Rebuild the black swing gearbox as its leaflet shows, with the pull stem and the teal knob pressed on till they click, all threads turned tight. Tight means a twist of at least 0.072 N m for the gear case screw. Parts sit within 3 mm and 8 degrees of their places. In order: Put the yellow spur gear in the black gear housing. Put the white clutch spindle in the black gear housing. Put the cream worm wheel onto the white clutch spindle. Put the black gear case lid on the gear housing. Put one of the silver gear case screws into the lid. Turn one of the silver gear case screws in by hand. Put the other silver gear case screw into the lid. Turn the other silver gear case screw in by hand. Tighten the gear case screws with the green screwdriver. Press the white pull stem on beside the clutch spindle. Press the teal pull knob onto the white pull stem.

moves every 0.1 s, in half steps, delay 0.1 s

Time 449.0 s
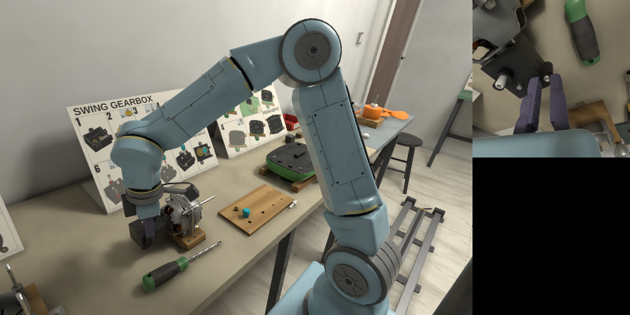C528 R466609356500600500555500417013e534518370

R502500503498394501500
R502500506498396501500
R502500506500394500500
R499502506500396500500
R499500506500396500500
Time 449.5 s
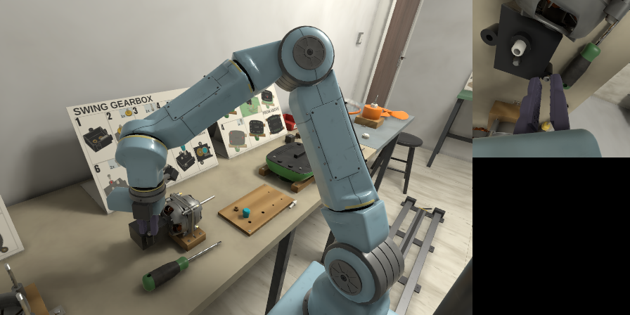C528 R466609357500600500599500513013e535522382

R496500505500396500500
R496500505500394500500e494526542
R497502502499396498500e491536552
R497502502499394498500e489544556
R494504502500398500500e483560565
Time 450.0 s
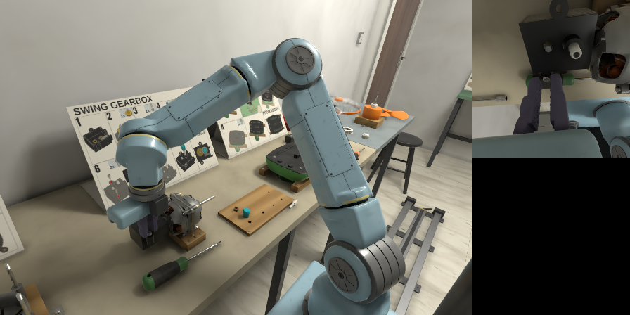C528 R465610358501600500542500591013e533531394

R496504501500418500500e480564564
R497506500500460500500
R499506496
hold
hold
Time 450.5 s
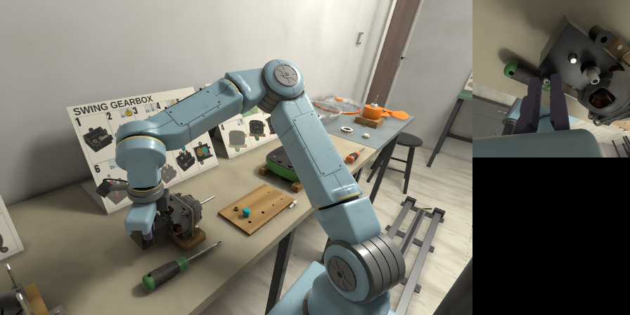C528 R465611358500600500496500600013e530539402

hold
R500500500500500500487
hold
hold
R502502499500508500500
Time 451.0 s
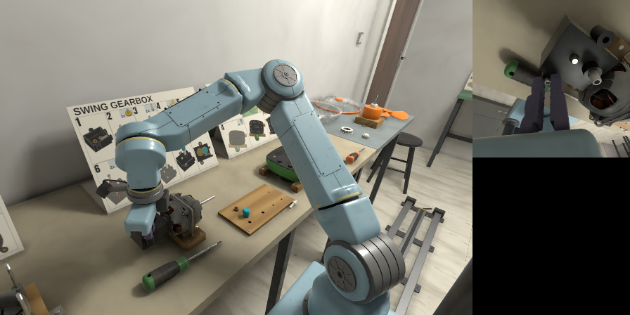C528 R465611358500600500496500600008e530539402

R503502500500544500500e505484486
R504502499499582498500e513452453
R504502499499600498500e517432423
R504502499502606499500
R504502499502606499500
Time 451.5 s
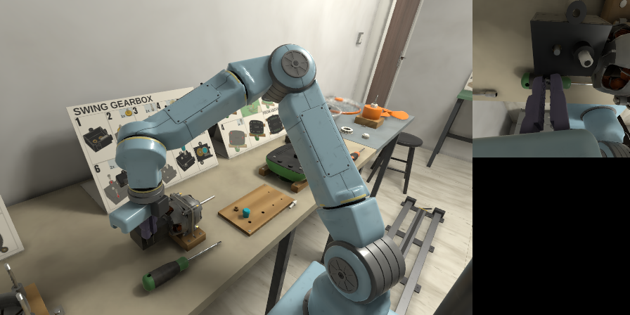C528 R465611358501600500563500577008e533528390

R503502498502604499500
R503502498502606499500
R500502497502604499500
R500502497502604499500
R500502497502604499500
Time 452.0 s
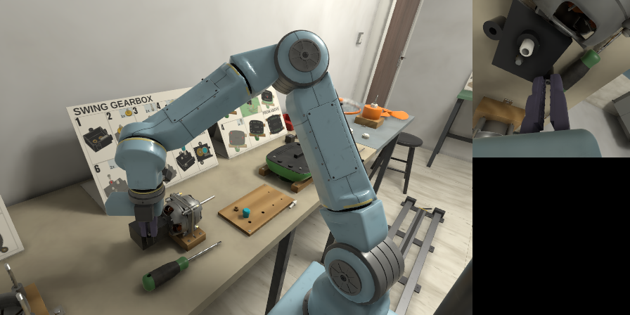C528 R466611357500600499599499487008e534522379

R499502498502606499500
R499502498502610499500e496488468
R497502500502608499500
R497502500502612499500
R497502500502610499500
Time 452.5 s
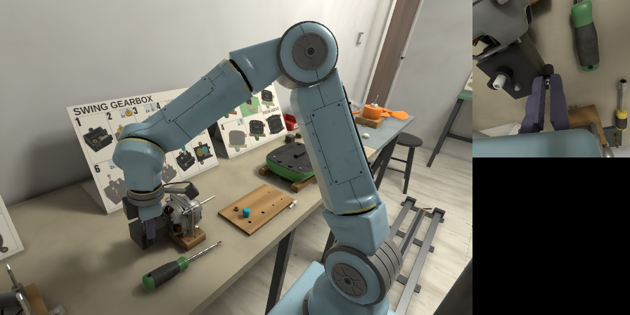C528 R465611356500600499539499408008e533518370

R496502501502612499500
R497502502502610499500
R497502502502612499500
R496502505502610499500e494496482
R496502505500608500500
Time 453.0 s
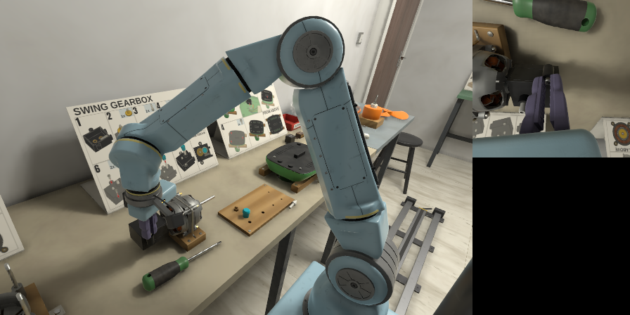C528 R464611356500600500438500421008e532516362

R498502504500604500500
R499502506500604500500
R499502506500604500500
R500502507502606499500
R500502507502608499500
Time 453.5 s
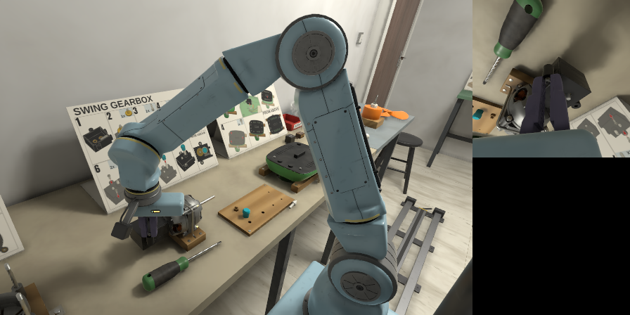C528 R464611357500600500401500510008e531515356

R502502506500604500500
R502500506500604500500
R504500505500606500500e499500488
R504500505500606500500
R504500505500606500500
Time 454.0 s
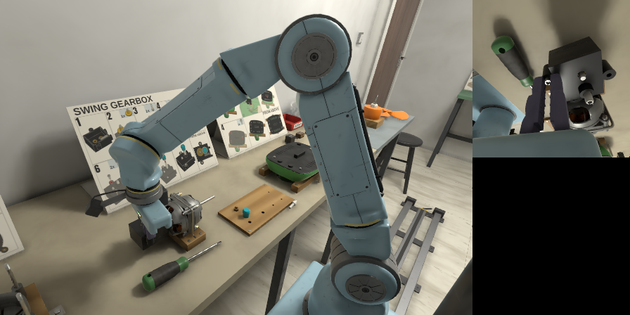C528 R464611357500600499456501590008e531515351

R505500504502600499500
R504500502502568499500
R502500503500528500500
hold
hold
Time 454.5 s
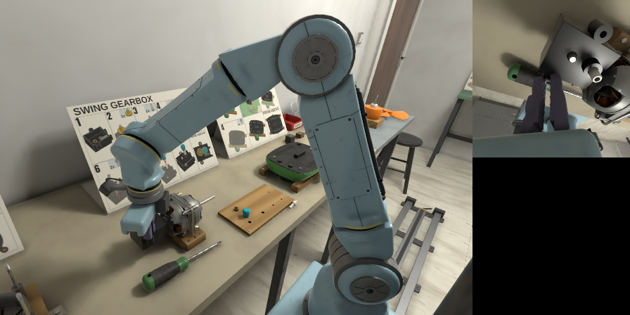C528 R465611357500600499506501600008e531514348

R501500504502498499510
R501498504500490500505
R498494501500454500500
R496492501500414500500
R494494499500398500500
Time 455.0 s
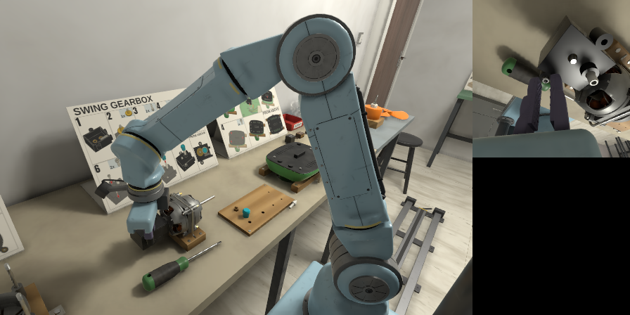C528 R464610358500600499472501596013e532514350

R494498499500394500500
R495498496500394500500
R496500495500396500500
R498500494500398500500e501504524
R498500494500394500500
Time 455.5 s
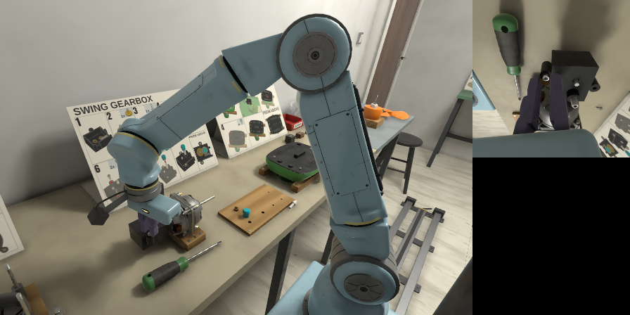C528 R463609357500600500404500527013e532515355

R499500496500396500500
R501500494500394500500
R502502496499396498500
R504500495500394500500
R504500495500394500500
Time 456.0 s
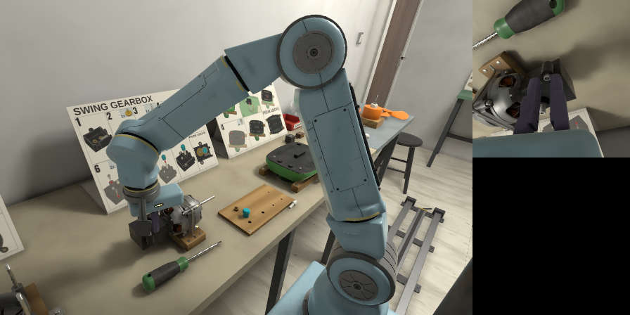C528 R464609356500600500426500433013e533516360

R505500496500396500500
R503500498500396500500
R506500498500394500500e507506530
R507500500500394500500
R507500502500396500500
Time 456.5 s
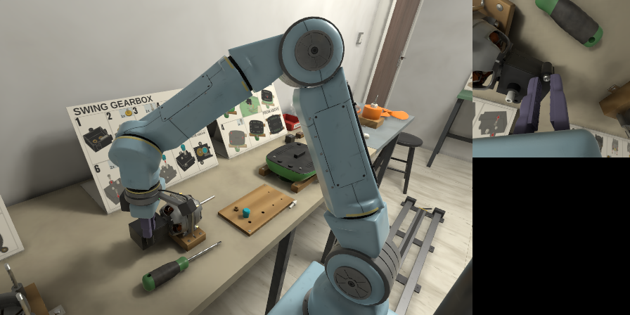C528 R465609355500600500518500402013e534517367

R506500501500396500500
R502502503498394501500
R504500505498394501500
R504500505500396500500
R501500504500394500500e501516542
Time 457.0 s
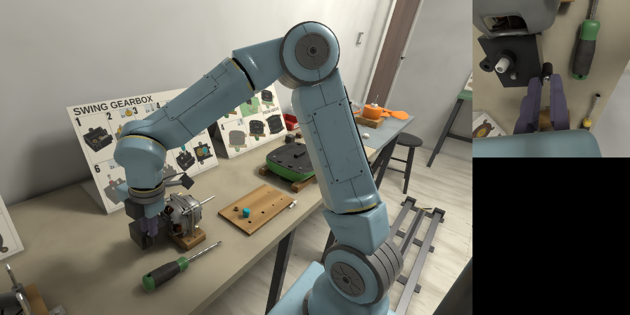C528 R466609356500600500593500463013e535519375

R499500506500396500500
R500500507500396500500
R501500504500396500500
R498502504498394501500
R496502505500394500500
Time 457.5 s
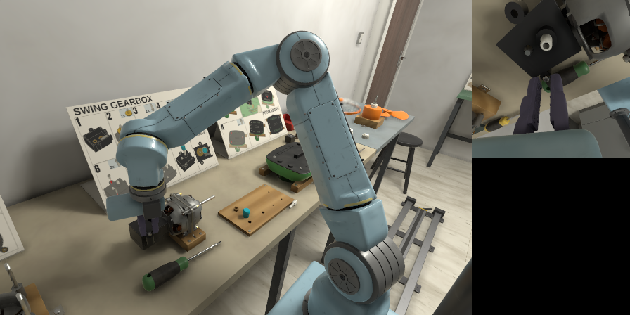C528 R466610358500600500581500559013e535524386

R495500504500394500500e490536550
R494500502499398498500e487546560
R494504502499400498500e481560569
R496506498500418500500e480564564
R497508500500462500500
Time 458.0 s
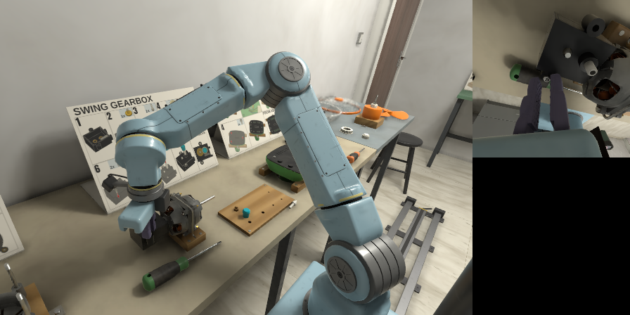C528 R465610358501600500501500600013e530538402

R499506498500490500500
hold
hold
hold
R502500499500500500487
hold
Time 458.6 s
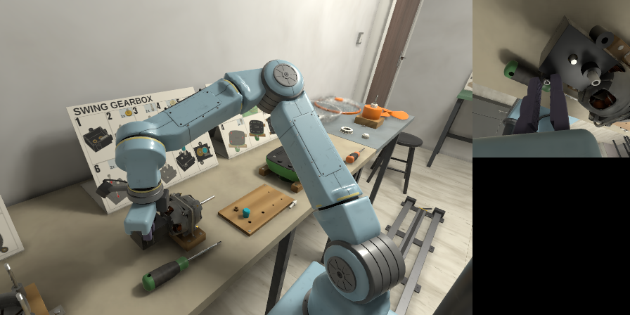C528 R465611358501600500496500600013e530539402

R500500497
R500500500500508500500
R502502499500544500500e504482485
R504502499500582500500e513450450
R504502499502598499500e517432423
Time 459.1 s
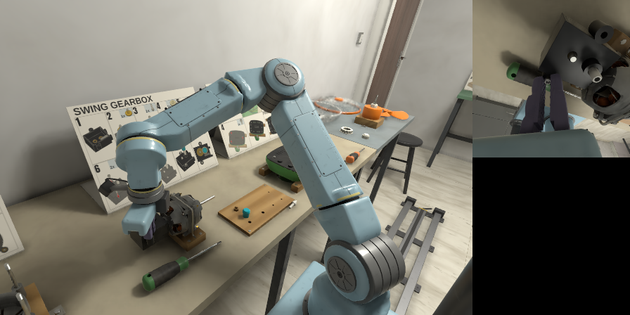C528 R465611358500600500519500598008e531534398

R504502499502604499500
R503502498502606499500
R503502498502604499500
R502502499502604499500
R502502499502606499500
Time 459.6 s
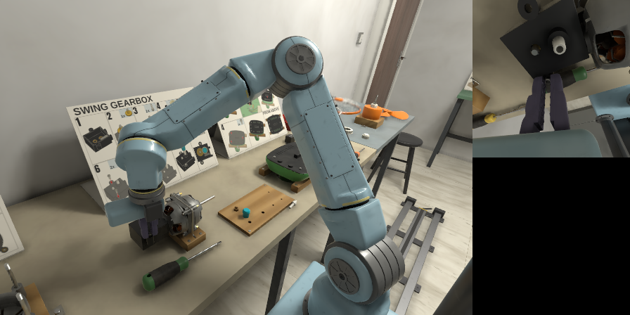C528 R466611357501600500589500546008e533525386

R500502497502604499500
R500502497502604499500
R499502498502606499500
R499502498502608499500
R499502498502608499500
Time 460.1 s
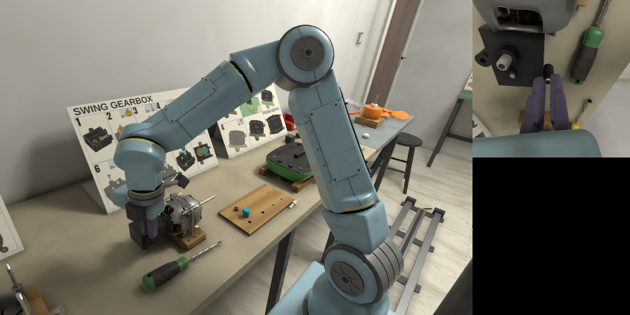C528 R465611356500600499580499440008e534519373

R497502500502612499500e496490471
R497502500502612499500
R498502501502610499500
R498502501502612499500
R497502502502610499500
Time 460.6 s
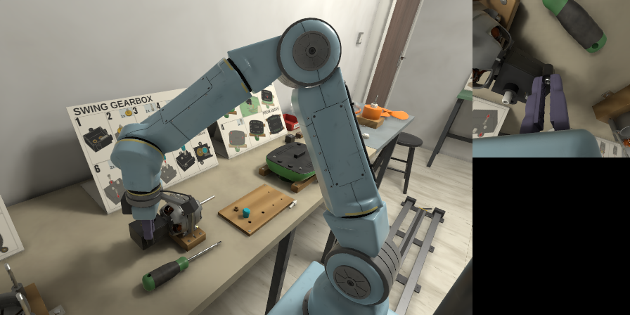C528 R464611356500600500487500401008e533517364

R498502504500610497500
R498502504499608498500
R498502504500606500500e496498485
R501502504502606499500
R501502504500604500500
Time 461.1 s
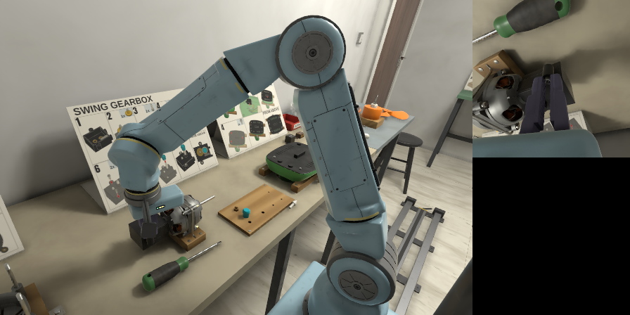C528 R464611356500600500408500461008e532516358

R501502504500606500500
R501502504500604500500
R502502506500606500500
R504502505500604500500
R504500505502604499500
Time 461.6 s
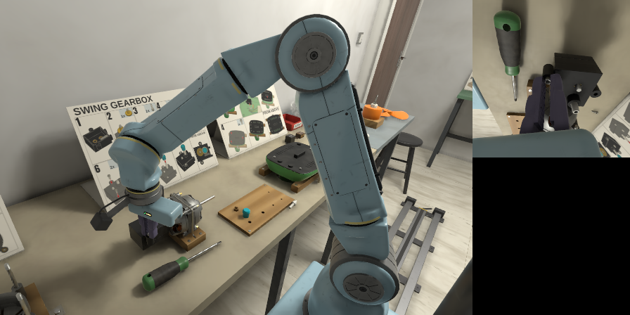C528 R464611357500600500418500557008e531515352

R504500505502606499500
R504500502500606500500
R504500502500604500500e502498489
R504500502500568500500
R501500502500526500500
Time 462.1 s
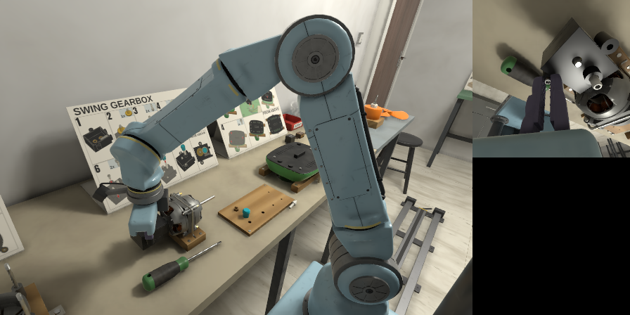C528 R465611357500600499500501600008e531514348

R501500502500504500500
hold
R501500502500500500510
R500500503500498500505
R500498503500494500500
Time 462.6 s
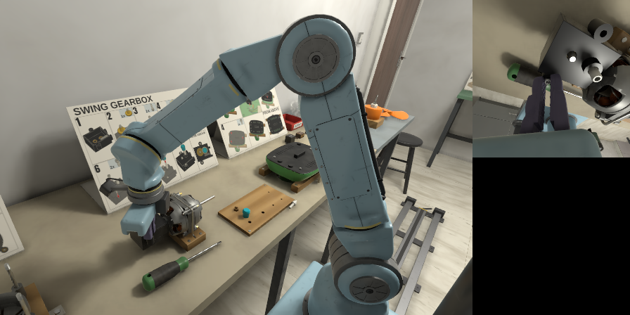C528 R465611358500600499506501600013e531514348

R498496501500462500500
R496492501500422500500
R494494499500400500500
R494496499500392500500
R496498498500394500500
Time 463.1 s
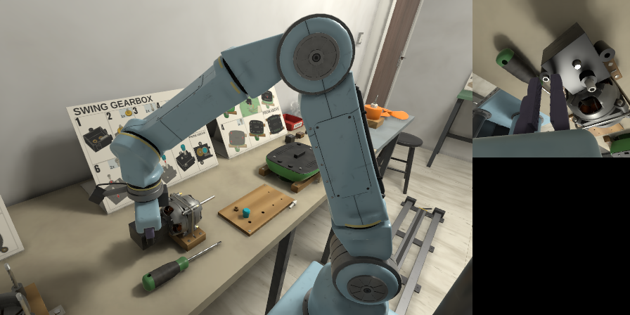C528 R464610358500600499448501585013e532514352

R496498495500396500500
R496500495500394500500
R498500494500394500500
R500500493500396500500
R501500494500396500500e501504524
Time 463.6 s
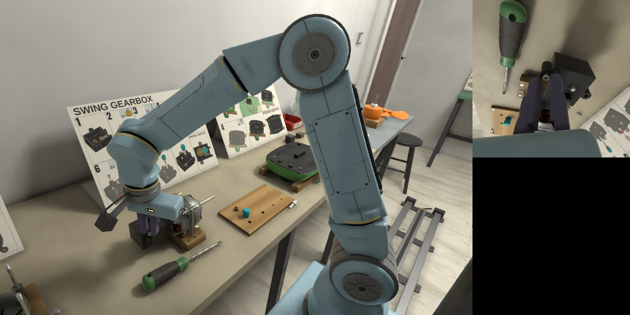C528 R463609357500600500400500501013e532515356

R502502496500394500500
R502502496500394500500
R504500495500394500500
R505500496500394500500
R505500496500396500500
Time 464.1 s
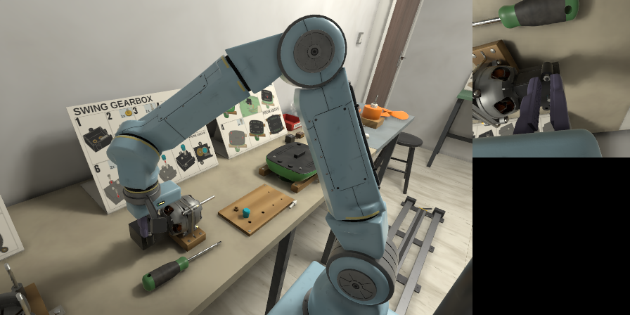C528 R464610356500600500446500416013e533516362

R504500499500396500500
R506500501500394500500e505506531
R506500501500394500500
R506500501500394500500
R506500501500396500500
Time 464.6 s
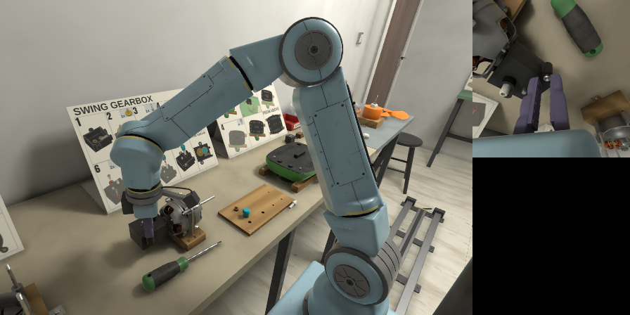C528 R465609355500600500542500409013e534517370

R505500504500394500500
R504500505500394500500
R502500506498396501500e503516540
R499500506498396501500
R499502506500394500500
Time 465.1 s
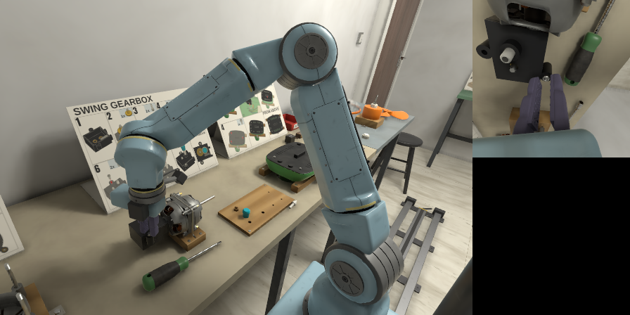C528 R466609356500600500598500478013e535520377

R498500504500396500500
R499500506500398500500
R498500507500396500500e495526541
R495502504499394498500e493532548
R495502504499396498500e489542556
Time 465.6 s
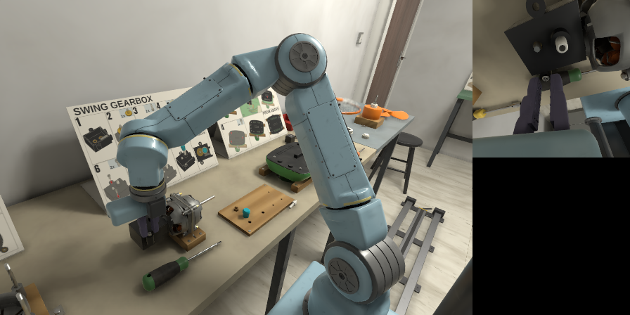C528 R466609358500600500563500577013e534527390

R496502501500396500500e486548558
R496504501500412500500e482556560
R496508498500450500500e483546545
R499508498e491526522
hold
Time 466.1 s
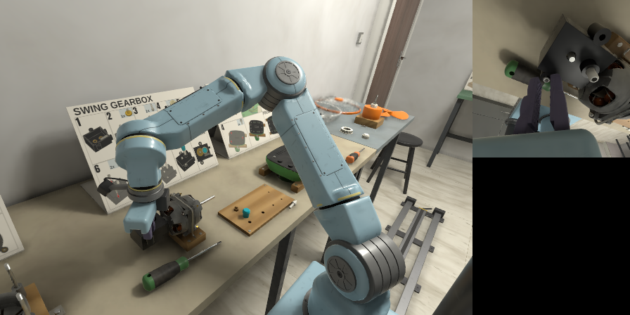C528 R465611358500600500497500600013e530538402

R500502500
hold
hold
R499500498500500500487
hold
hold
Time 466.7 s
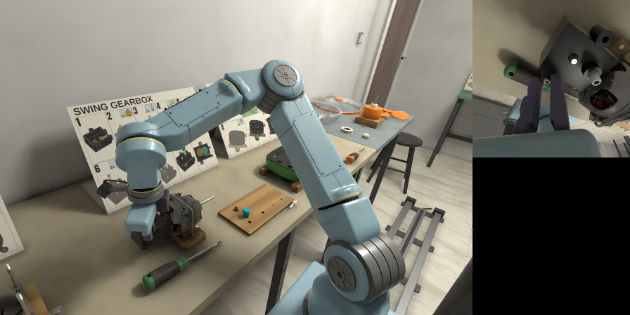C528 R465611358501600500497500600009e530539402

R502500499500508500500
R502500499500542500500e507480482
R504500499500580500500e515448449
R504500499500598500500e517430423
R504500499500604500500
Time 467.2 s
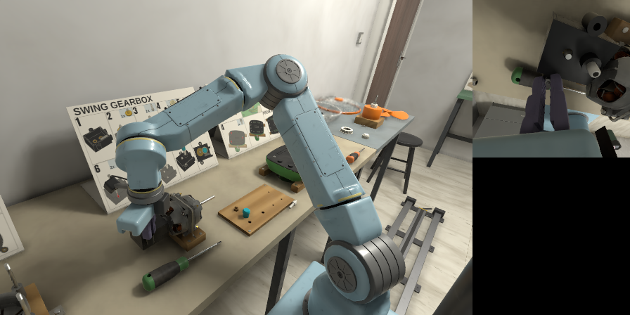C528 R465611358500600500538500593007e532530393

R503500498502604499500
R503500498502606499500
R503500498502606499500
R502500496502608499500
R500500497502604499500
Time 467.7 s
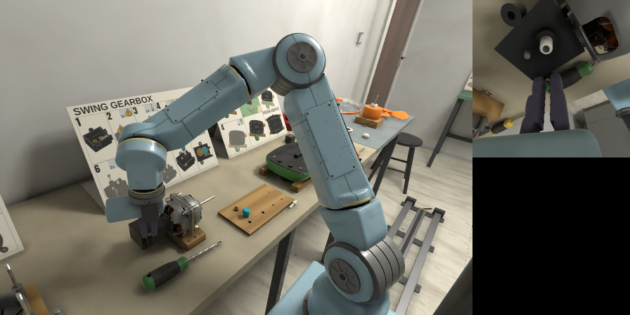C528 R466611357500600500596500527007e533524384

R500500497502604499500
R499500498502604499500
R498500497502608499500
R498500497502610499500
R497500500502610499500e497492472
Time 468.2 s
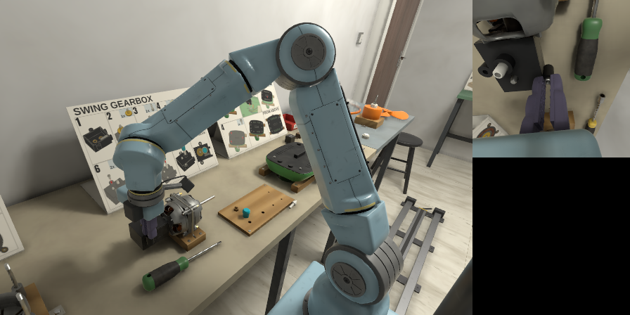C528 R465611356501600500566499425008e533518371

R497500500500610500500
R496500501500612500500
R496500501502612499500
R497500502502608499500
R497500502502608499500
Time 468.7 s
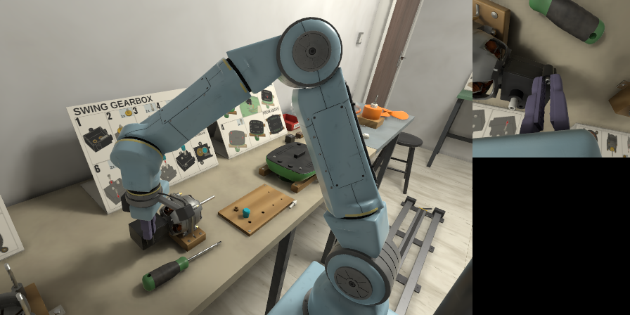C528 R464611356500600499466500406008e532516363

R498500504502608499500
R498500504502606499500
R499500506500604500500e498498487
R499500506500606500500
R499500506500606500500
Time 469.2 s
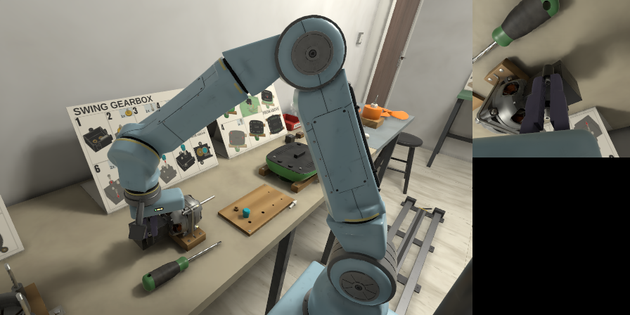C528 R464611356500600500405500470008e532516358

R501500504500604500500
R502500506502606499500
R502500506502606499500
R504500505500604500500
R504500505500606500500
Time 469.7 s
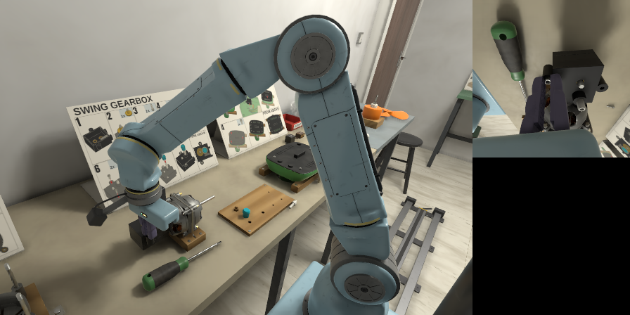C528 R464611357500600499431501572008e531515351

R505500504500606500500
R504500502502604499500e502498486
R504500502502568499500
R501500502500528500500
hold
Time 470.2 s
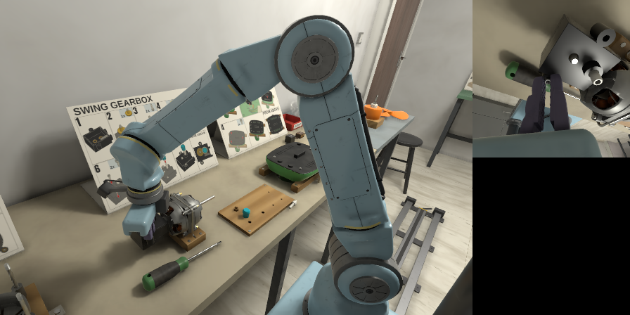C528 R465611357500600499505501600008e531515348

hold
R501500502500500500510
R500498500500500500505
R500490500
R500474503500496500500
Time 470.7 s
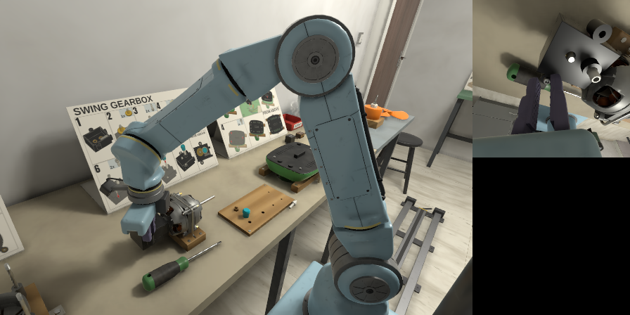C528 R465611358500600499506501600018e531514348

R500450513500486500500
R498432524500474500500
R498436541500456503500
R499452556500440503500
R499472563500434503500
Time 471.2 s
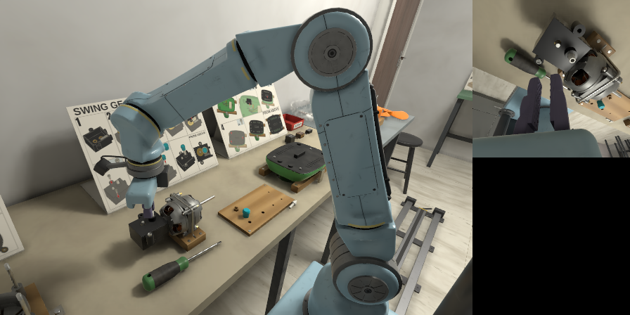C528 R464597363499600499485501599013e537512349

R498486564500432503500
R498498564498434501500
R498502564497430502500
R498508564497432502500
R499514563497432502500
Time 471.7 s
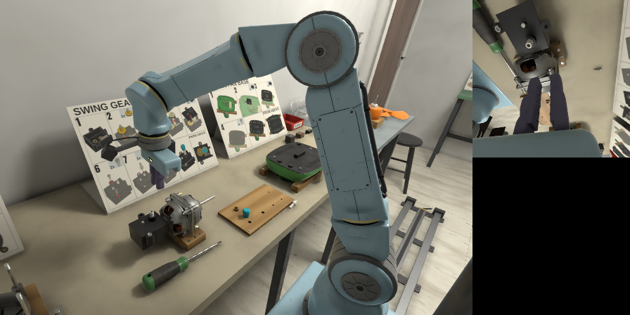C528 R464594382498600496424501565013e536514360

R498520561498432501500
R498522561498432501500
R500528557497432502500
R502532556496432501500
R500534554497434500500
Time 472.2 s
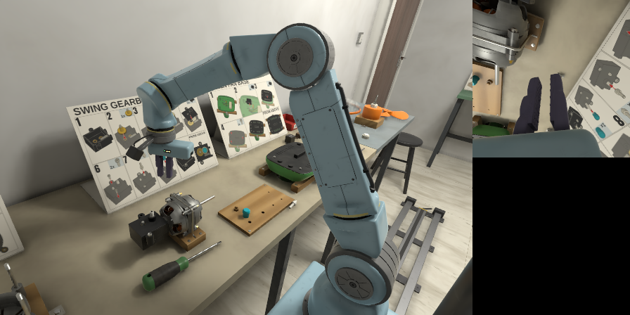C528 R463600399500600492400500506013e531520373

R498540551497432500500e487530557
R500544547497432500500
R502552546497434500500
R502562536497440500500
R503570530497450500500
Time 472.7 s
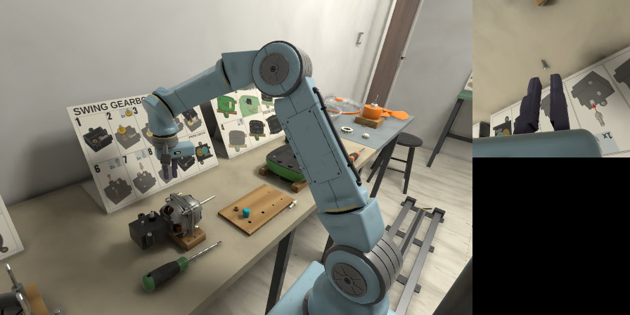C528 R463612412506599491416500446013e527529387

R503562520500468500500
R502544509500486500500
R501520502
R500506500
hold
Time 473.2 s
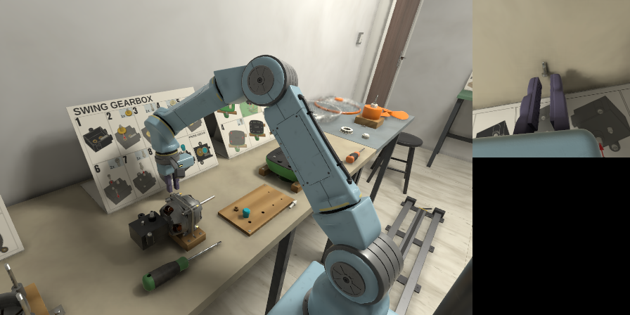C528 R463624416508599491429499429013e524534392

hold
R498498501500504500503
R500496503500506500500
R501496502501508502500
R501496502503510500500
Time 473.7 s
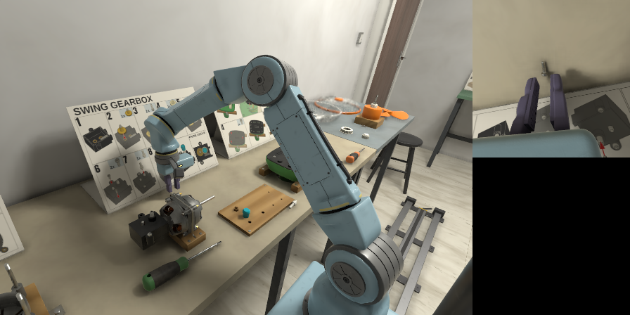C528 R463624416508599491427499432016e524534392

R500498503502510499500
R500502503500508500500
R501502502500508500500
R501502502500508500500
hold
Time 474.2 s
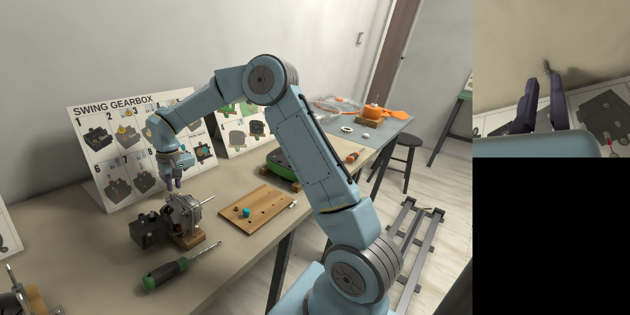C528 R463624417507599491421500438016e524534391

R500502500
hold
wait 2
R500504500
R502510499
R502512499
